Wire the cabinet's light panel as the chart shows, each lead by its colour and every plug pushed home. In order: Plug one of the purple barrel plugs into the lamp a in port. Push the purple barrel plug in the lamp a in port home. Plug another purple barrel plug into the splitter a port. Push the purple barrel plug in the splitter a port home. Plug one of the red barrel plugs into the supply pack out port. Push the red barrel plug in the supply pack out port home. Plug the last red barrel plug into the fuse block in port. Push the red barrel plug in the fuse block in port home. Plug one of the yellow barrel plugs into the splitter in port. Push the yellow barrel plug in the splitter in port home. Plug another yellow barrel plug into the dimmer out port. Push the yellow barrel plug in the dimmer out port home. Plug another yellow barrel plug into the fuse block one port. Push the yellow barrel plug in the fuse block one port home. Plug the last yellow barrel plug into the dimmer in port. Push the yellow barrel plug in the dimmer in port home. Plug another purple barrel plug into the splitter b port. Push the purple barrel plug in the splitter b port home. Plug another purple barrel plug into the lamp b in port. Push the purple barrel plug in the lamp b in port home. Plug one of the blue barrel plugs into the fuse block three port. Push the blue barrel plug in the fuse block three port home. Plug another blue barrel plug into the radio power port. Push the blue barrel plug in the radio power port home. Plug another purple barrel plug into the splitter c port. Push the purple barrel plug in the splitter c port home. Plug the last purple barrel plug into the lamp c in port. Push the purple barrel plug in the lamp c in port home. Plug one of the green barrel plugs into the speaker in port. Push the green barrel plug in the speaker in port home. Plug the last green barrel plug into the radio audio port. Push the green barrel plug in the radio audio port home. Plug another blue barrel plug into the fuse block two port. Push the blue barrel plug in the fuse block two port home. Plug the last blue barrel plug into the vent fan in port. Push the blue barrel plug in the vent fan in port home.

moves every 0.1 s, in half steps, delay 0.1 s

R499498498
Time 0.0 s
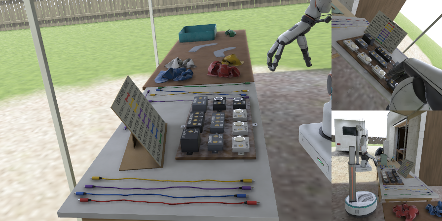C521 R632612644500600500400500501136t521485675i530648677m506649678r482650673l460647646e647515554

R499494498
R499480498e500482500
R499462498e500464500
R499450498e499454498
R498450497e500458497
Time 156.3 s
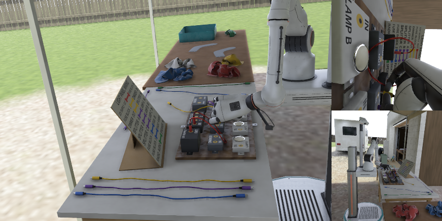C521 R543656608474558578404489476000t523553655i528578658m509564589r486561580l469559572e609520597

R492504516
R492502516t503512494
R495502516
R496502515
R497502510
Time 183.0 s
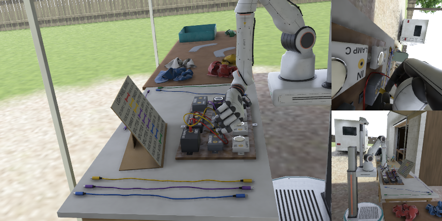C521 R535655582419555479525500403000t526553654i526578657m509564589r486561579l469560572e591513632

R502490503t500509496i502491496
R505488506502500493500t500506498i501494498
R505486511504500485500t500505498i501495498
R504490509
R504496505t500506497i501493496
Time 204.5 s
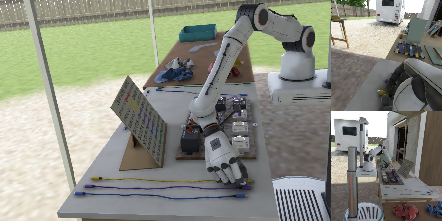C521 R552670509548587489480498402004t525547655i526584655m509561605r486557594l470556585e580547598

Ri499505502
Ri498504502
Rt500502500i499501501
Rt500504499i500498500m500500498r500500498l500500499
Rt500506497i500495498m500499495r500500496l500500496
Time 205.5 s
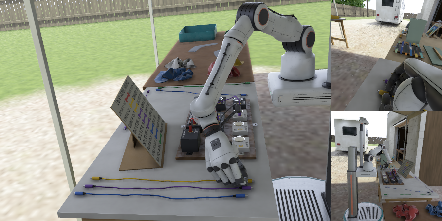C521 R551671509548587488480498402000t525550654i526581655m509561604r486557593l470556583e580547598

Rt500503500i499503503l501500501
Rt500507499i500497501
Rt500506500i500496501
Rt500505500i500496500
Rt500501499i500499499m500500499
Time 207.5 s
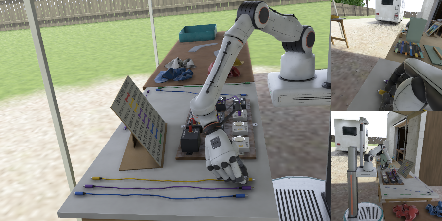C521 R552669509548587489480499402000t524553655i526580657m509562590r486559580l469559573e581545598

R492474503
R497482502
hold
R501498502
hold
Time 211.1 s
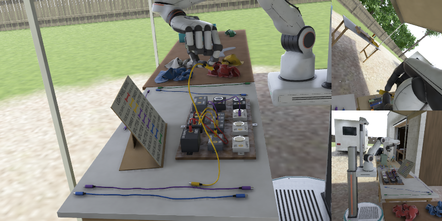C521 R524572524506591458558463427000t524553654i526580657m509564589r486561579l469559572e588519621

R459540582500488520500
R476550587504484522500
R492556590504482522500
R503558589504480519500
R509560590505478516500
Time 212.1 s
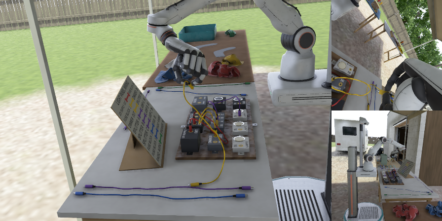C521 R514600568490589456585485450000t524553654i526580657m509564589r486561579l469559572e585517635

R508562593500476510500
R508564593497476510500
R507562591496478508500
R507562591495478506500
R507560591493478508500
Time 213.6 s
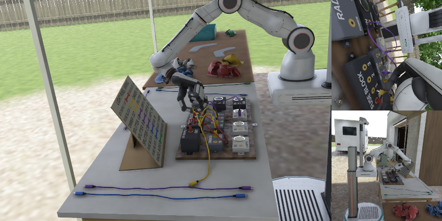C521 R518650623500578437600499499000t524553654i526580657m509564589r486561579l469559572e568535655

Rt501507497i501492495
Rt501504499i500495497m500501499
hold
hold
hold
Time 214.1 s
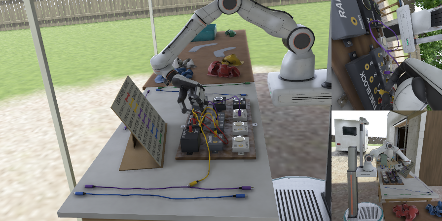C521 R518651623500578438600500499000t525552655i526579656m509564589r486561579l469559572e567536654

hold
R502502496
R502504493
R506506491
R507508492
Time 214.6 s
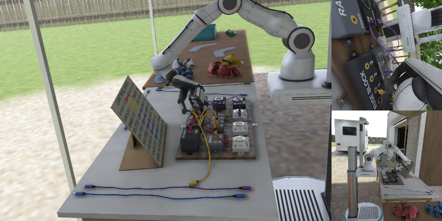C521 R518652622500579438600500499000t525552655i526579656m509565588r486561579l469559572e567536654

R507510492
R506508495497500500500
R505502504488500501500
R502498513477500502500t501505498m500499501
R501498519471500501500
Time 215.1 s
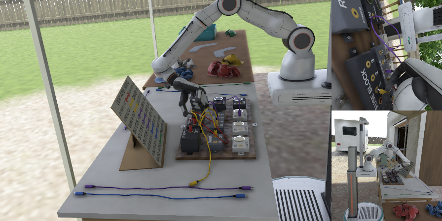C521 R519654620500577437600499499000t525552655i526579656m509565588r486561579l469559572e567537654

R501498519470500500500t501506497i501495497
R503500518470500500500t501507496i501494496
R502502516471500501500t501508496i501493496
R500504510483500500500t502509496i502492496
Rt502510495i502491495
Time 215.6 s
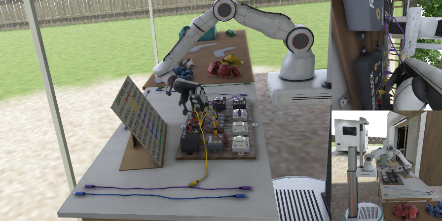C521 R519653624499557418600500499000t524553655i526580656m509564589r486561579l469559572e563544662

R503502500t502510495
hold
hold
hold
hold
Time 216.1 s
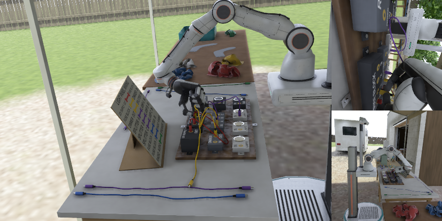C521 R519653624499554416600500499000t524553655i526580656m509564589r486561579l469559572e563546663

R503502500
R503504500
R503506500
R503508500
R503506500500500500500
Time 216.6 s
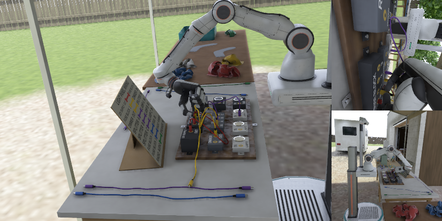C521 R519654624499554416600500499000t524553654i526580656m509564589r486561579l469559572e563546663

R502504499
hold
hold
hold
hold
R503502500
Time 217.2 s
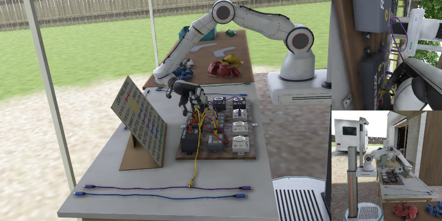C521 R519654624499554416600500499000t523553654i526580656m509564589r486561579l469559572e562546663

R503500500t502509496l500500501
Rt501503499i501497499l500500501
Rt500499500i500501500l501500500
Rt500498500l500500499
Rt500497500i499502500
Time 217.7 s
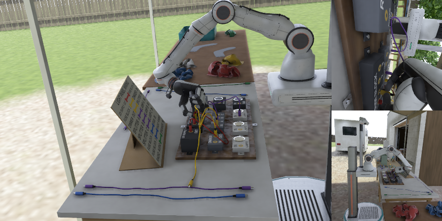C521 R519654624499554416600500499000t523553654i527580657m509564589r486561580l468559572e563546663

Rt500497500i499503500
Rt500496500i499505500m500499506r500497504l500500503
Rt501497500m500499508r500496506l501499505
Rm500499508r500497510l502497509
Rm499500509l501498505
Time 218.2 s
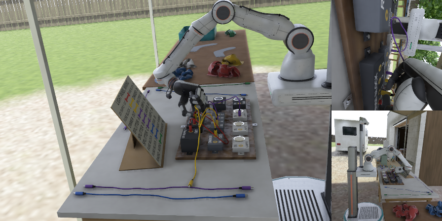C521 R519654624499554416600500499004t523548654i525585656m509563594r486558583l468559574e562546663

R502498499m499500503r500499505l502496505
R500496493m500500503r500500503l501498504
R501496487t500503500i500497500m500500505r500500504l501499505
R501496492t500505500i500495500
hold
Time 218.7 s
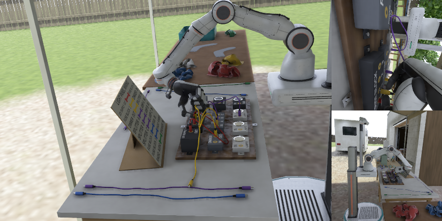C521 R519654623499554416600500499004t524548654i525586657m509562602r486557592l470555583e562546662

Rt500503500i500495500m500500501
Rt500498500i500499499
Rt501505497i501493496m500500498r500500498l500501498
Rt502512494i503488493m500499495r500500496l501500496
Rt502517491i503484491r500500496l501501496
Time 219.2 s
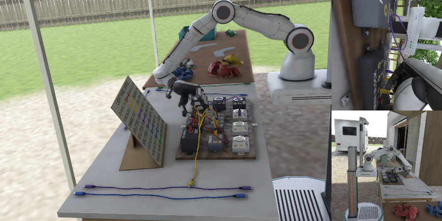C521 R519654622499554416600500499000t524551654i526582656m509562605r486557593l470555584e562546662

Rt502515492m500500495r500500496l501501496
Rt502515493i503484492m500500495r500500496l501501496
Rr500500496
Rm500500496r500501496l500501497
Rm500500496r500501496l500501497
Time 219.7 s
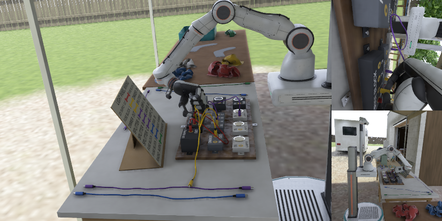C521 R519654622499554416600500499000t525553653i527580656m509561597r486557587l470557578e562546662

hold
R500500500m500500496r499501496l500501497
R497502500
R496502501m500501497r499501497l500501498
R496506501m500502498r500502498
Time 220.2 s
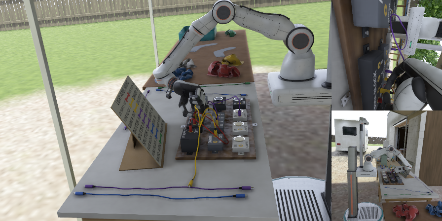C521 R519654622499554416600500499000t525554653i528580656m509561592r486558582l470558574e562546662

R497508500
R498510497
R498512497
R497516500
R497514500
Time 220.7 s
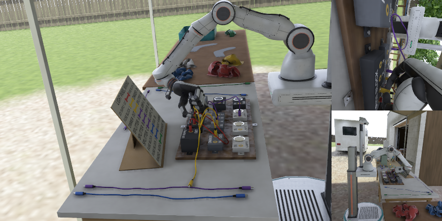C521 R518655622499555416600500499000t525554653i527581656m509563589r486560580l469559573e562548662

hold
hold
hold
R500506500
R501502502t502511495i501487494m500501500
Rt501504498i500495498m500501500
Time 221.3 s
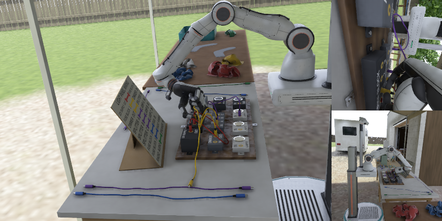C521 R518656622499555416600500499000t524554653i527581656m509563589r486560580l469559573e562548662

Rt500499500i500501500m500499500
Rm500499500
Rt500498500i501501500
Rt500498500i500501500
Rt500495500i500503499
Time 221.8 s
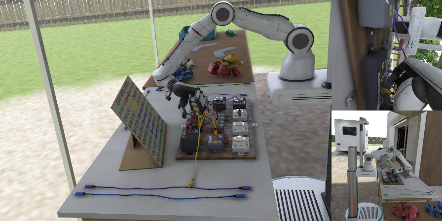C521 R518656622499555416600500499000t523552653i527584657m509563589r486560580l469559573e562548662

Rt500497500i500503499
Ri500503499
Rt500499500i499501500m500499505r500498503l501498503
R501496502t501497501i499502501m500499508r500498509l500499505
R501492509504500499500t501496501i498502501m500501510r500498508l500498504
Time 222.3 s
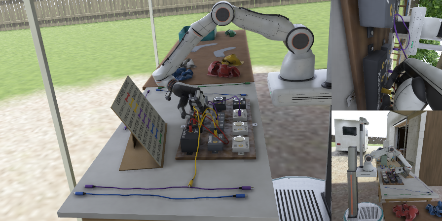C521 R518656622499554416600500499005t523548653i527587656m509562592r486559581l469558574e562548662

R503484518510500500500m500500509l501498507
R503472528517502500500m500500508r500500503
R503462535522504499500m500500503r500500503l501499506
R503460535516512498500m500500503r500500503l500500503
R504464529508520497500r500500503l500500502
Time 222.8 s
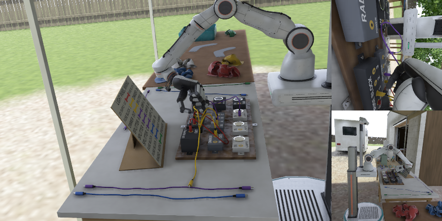C521 R518652628498564423600500497010t524544654i525589657m509562604r486558590l470555582e565541663

R504470522498526497500r500500503
R503472515489532495500
R504474512485534496500
R505472511485534496500
R504470509485536493500
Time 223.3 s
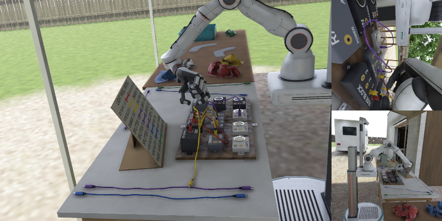C521 R518643634478561424595495468010t524544654i525589657m509562605r486557594l470555584e572532669

R504472509485536493500
R504472509486534495500
R504470509486534495500
R505468506485534493500
R505470504485534493500
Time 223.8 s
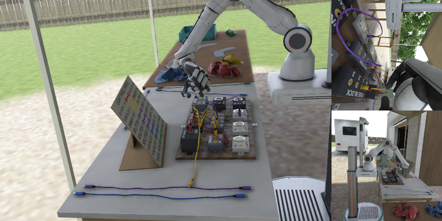C521 R517634637456554429578484439010t524544654i525589657m509562605r486557594l470555584e580524674

R504468499486534495500
R504468492486534495500
R503472480484534492500
R503476470485534489500
R502484462486532488500
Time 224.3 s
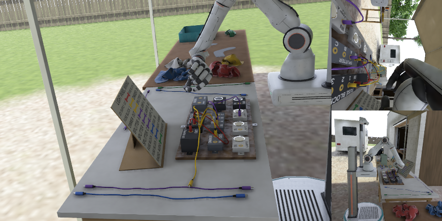C521 R516627635439550439555472422010t524544654i525589657m509562605r486557594l470555584e589516675

R501492454485530486500
R501498447485530486500
R501502447485530486500
R502504444487528485500
R502504442488528484500
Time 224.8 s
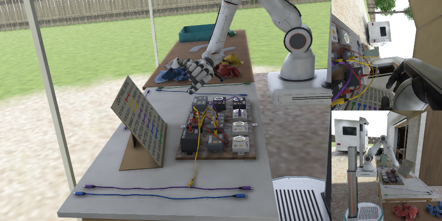C521 R515626622429553454521454414010t524544654i525589657m509562605r486557594l470555584e594511668

R502504439491526484500
R503504436493526483500
R502504439494524485500
R502506439492522486500
R501506437493520488500
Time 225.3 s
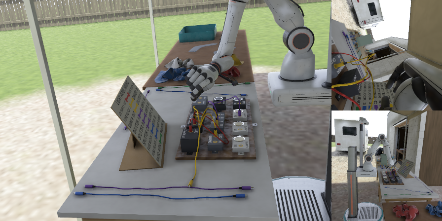C521 R515628607429562468492447416010t524544654i525589657m509562605r486557594l470555584e597507656

R500504438496518488500
R501504437496518488500
R501504440495518489500
R501504440493516488500
R501504437493516488500
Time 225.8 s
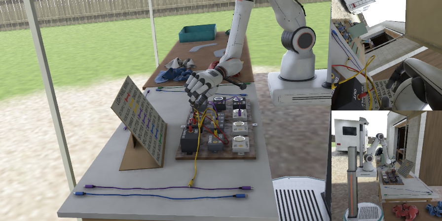C521 R515631591433570478469446422010t524544654i525589657m509562605r486557594l470555584e600505643

R500506438493518488500
R500506438491518487500
R500506438491518487500
R499506441491520487500
R500506438489520485500
